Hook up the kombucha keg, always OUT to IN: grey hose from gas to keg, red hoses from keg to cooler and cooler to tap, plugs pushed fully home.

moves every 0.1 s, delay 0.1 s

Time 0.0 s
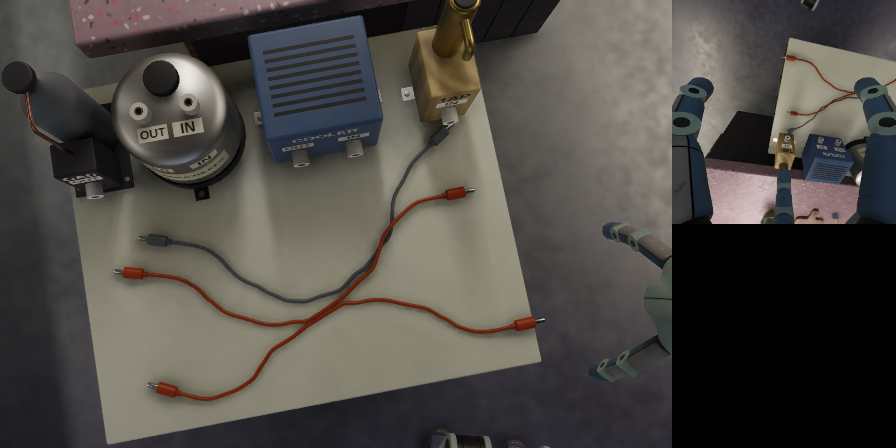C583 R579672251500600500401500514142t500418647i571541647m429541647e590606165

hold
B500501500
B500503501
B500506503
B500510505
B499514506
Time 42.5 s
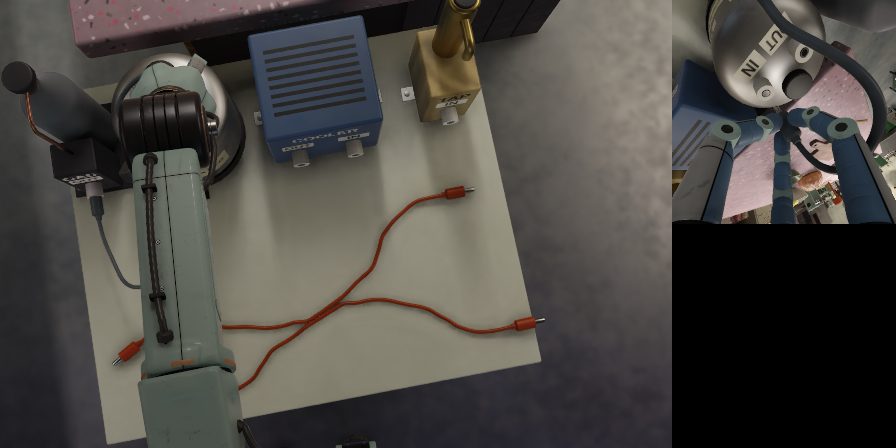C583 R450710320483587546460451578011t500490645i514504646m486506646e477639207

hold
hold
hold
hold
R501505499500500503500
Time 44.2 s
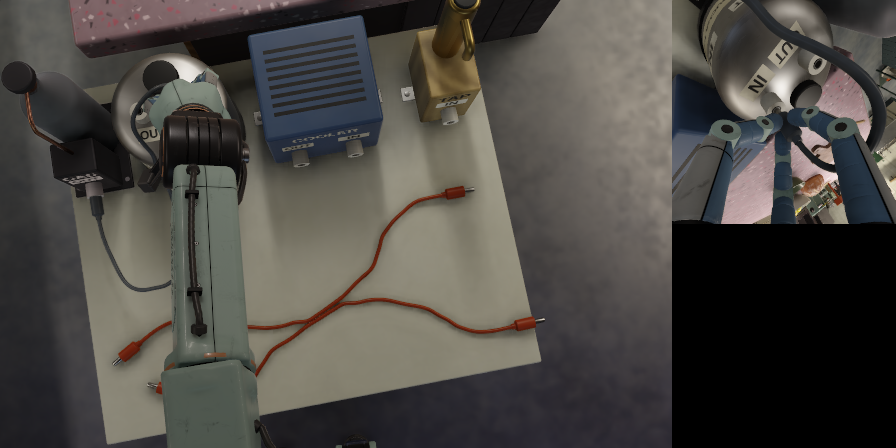C583 R451718319474584548465445576011t500490645i514504646m486506646e479638207

R500505500t500516490i474489483m524487484
R500508500m525487484
R500510501
R500512501499500500500t500515491
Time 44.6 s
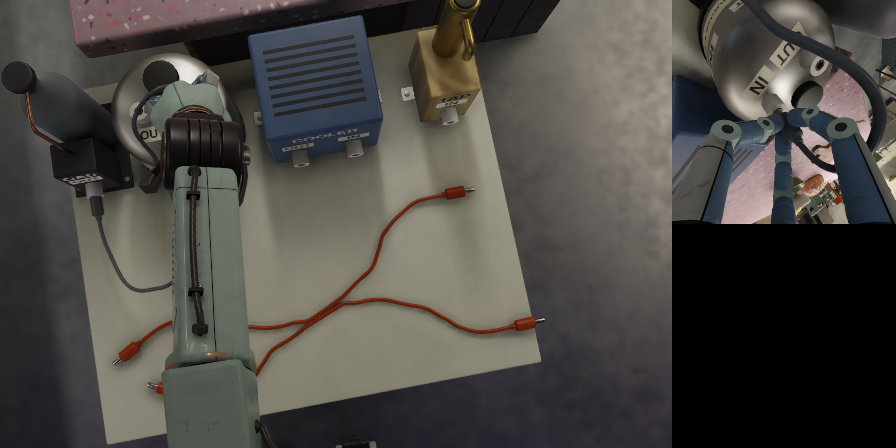C583 R452720319474584549465445576010t500491644i514504646m487507645e479639208

R500510501
hold
hold
hold
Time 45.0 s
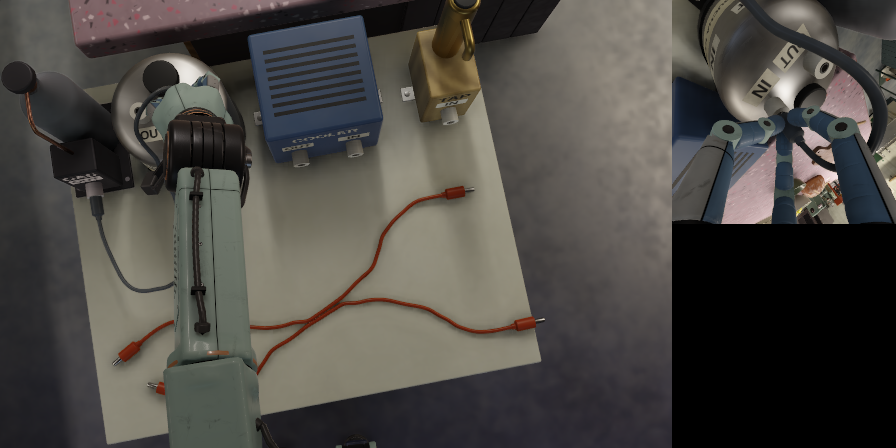C583 R452721319474583549465445576009t500492644i515504646m487508645e479639208

hold
R499504500
R499500500t500510494i478491486m520488487
R500495500t500499499i490498494m508495495
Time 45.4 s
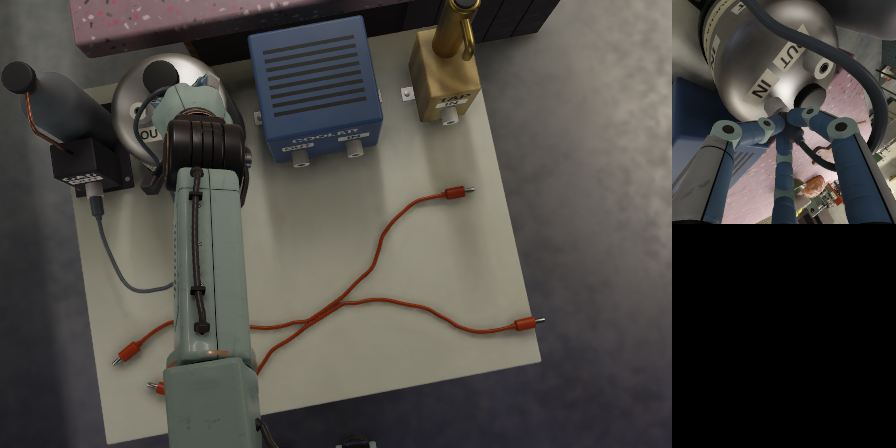C583 R451721319474584549465445576009t500492644i515504646m487508646e479639208

R500491500t500489502i502505500m496502500
R499490501t500487502i505507501m494504501
R498492503t500487502i506508501m494505501
R499497503t500494501i504508500
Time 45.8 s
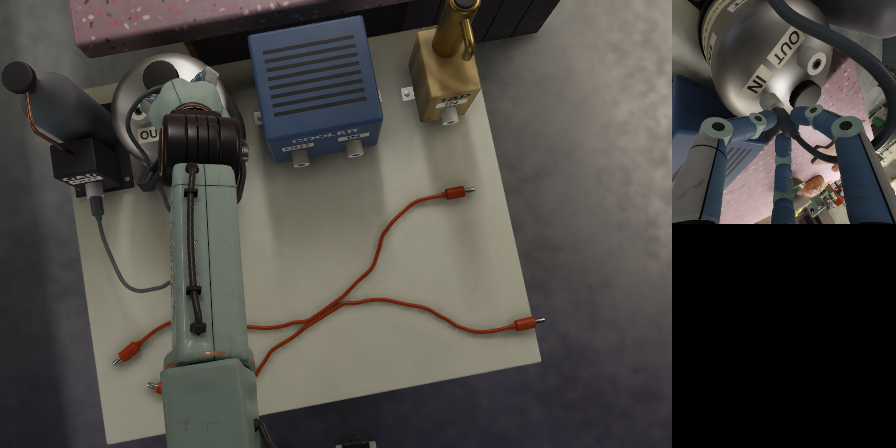C583 R451718319474584548465446576023t500481646i518507646m483509646e479638207

R499500503t500504500i496501500m503499500
R499500502t500505500i496499500m504498500
R499501500t500505500
Rt500505500i496497500m504498500
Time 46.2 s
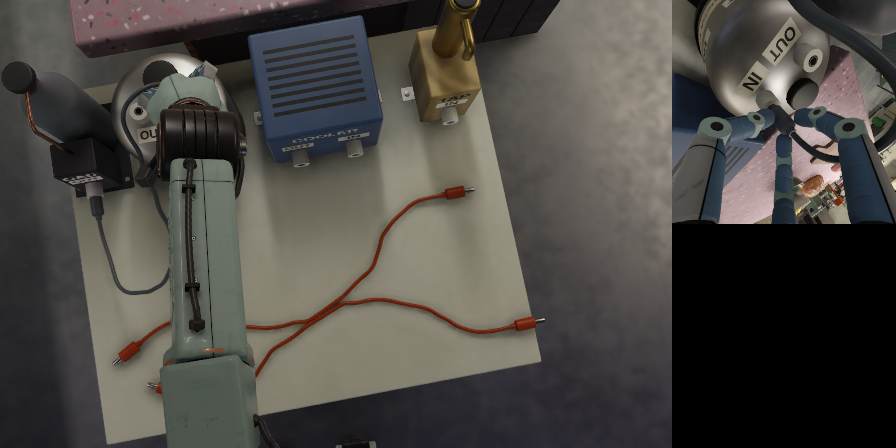C583 R451718320474584548465446576022t500481646i517510647m484509646e479639208

R500501500t500499500i500499500m504498500
R500501500t500499500m504498500
Rm504497500
Rt500501500i498498499m501499500
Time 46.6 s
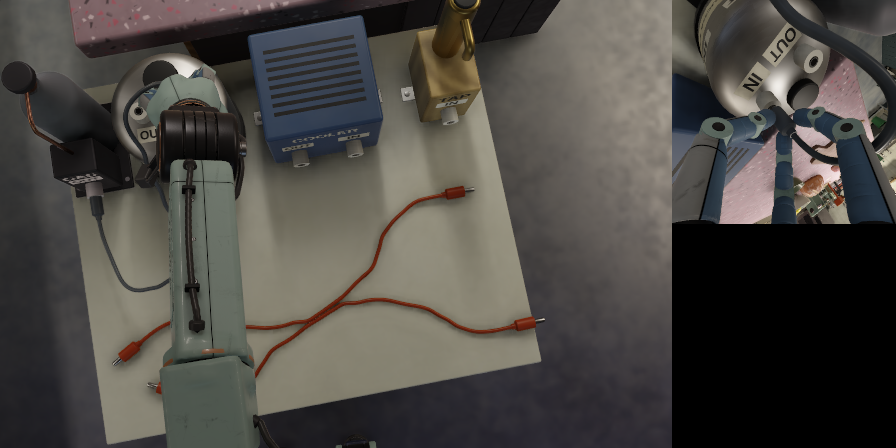C583 R451718320474584548465446576019t500481647i517510647m487508647e479639208

Rt500511495i485491492m513492492
Rt500519490i476486485m522487484
R500501500t500521488i473485482m525486481
R500502501499500502500t500520489i475486483m524487482
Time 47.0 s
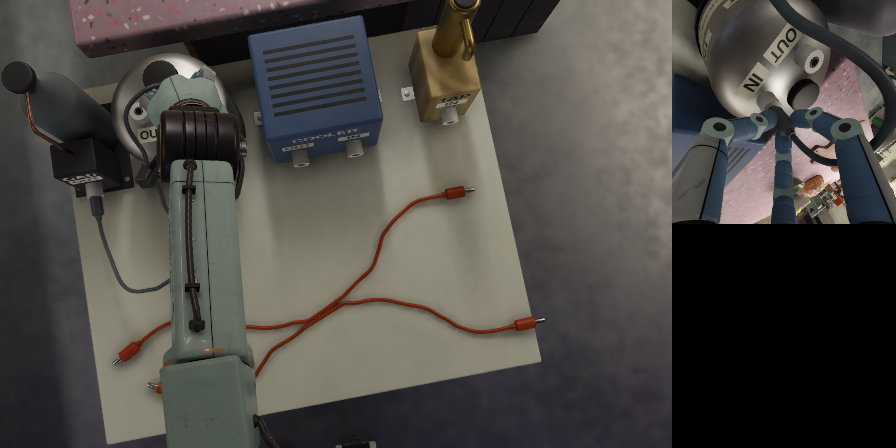C583 R451718320474584548465446576014t500484645i514508646m489506646e479639208

R501503501498500503500t500519490m524487483
R501506501498500503500t500521489i473485481m526486481
R501509502499500503500t500523486i470483477m529484477
R500511501499500502500t500525484i467481473m531482473
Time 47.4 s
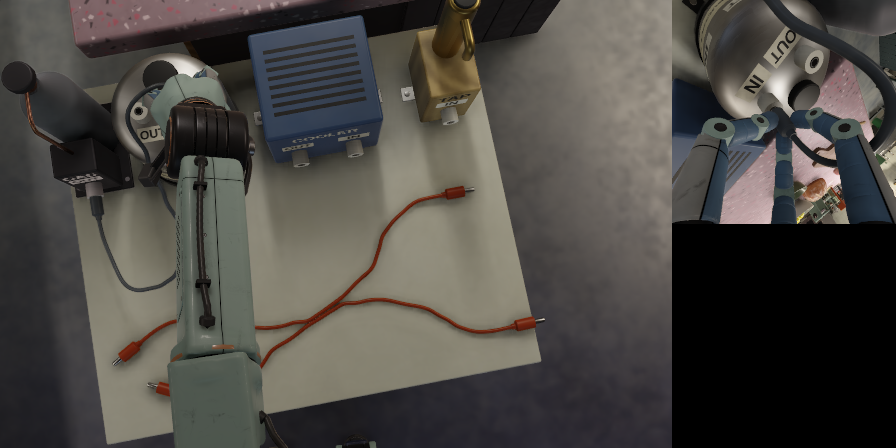C583 R451719320471584546467446577013t500485645i514508646m489507645e480640209

R500514501499500501500t500525484
R500515501500500502500m531481473
R500515501
R498514502498500499500
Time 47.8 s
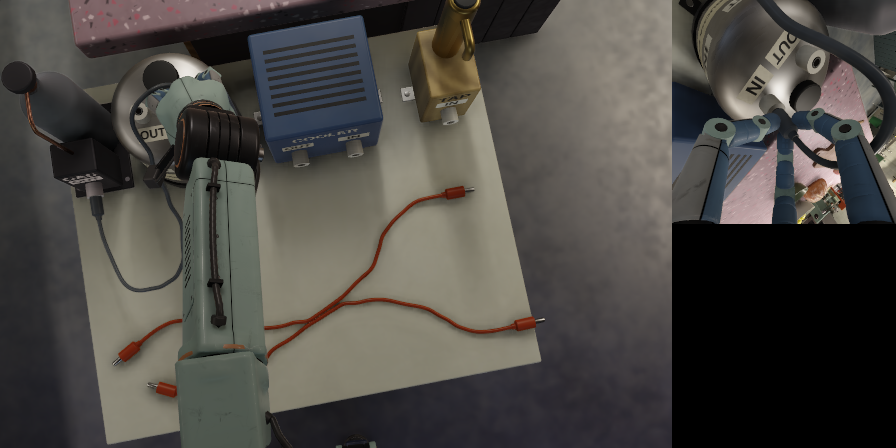C583 R452720320469582548469444577013t500488643i514510645m490508645e481640209

R497513502497500496500
hold
hold
hold
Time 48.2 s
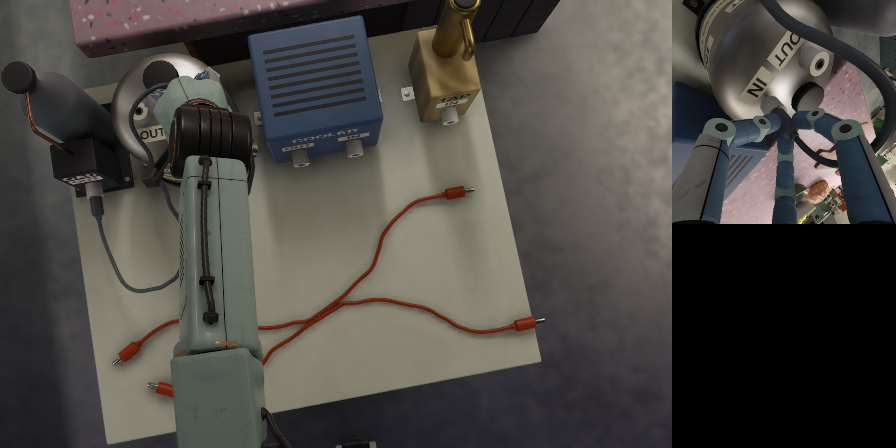C583 R451721320471584546467446578013t500488643i514510646m490508645e480641210

R499506501
R499502501
R499500501
R500498500t500523486
R500497500t500516491i475485482m523486482
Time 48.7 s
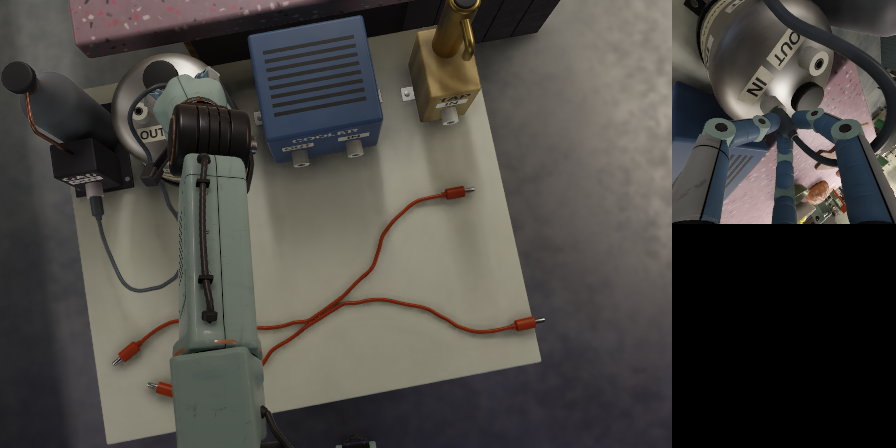C583 R451720320472585545467447578013t500487644i514509646m489507645e480641210

Rt500501499i492494495m505496495
R500497500t500491502i505502501m492504501
R500497500t500490502i507504501m490506501
Rt500490502i507505501m490506502
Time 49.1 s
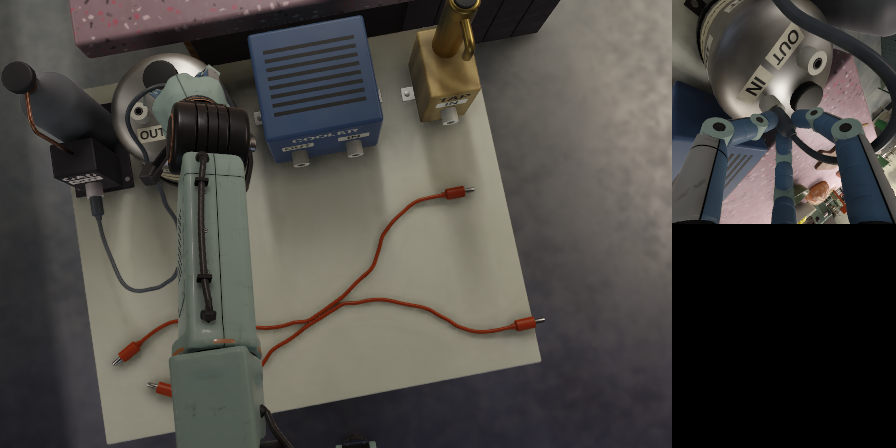C583 R451720320472585545467447578020t500482645i516509646m486508645e480641209

Rt500495501i506504500m494503501
Rt500499500i505503500m498501500
Rt500501500
Ri502502500m501500500
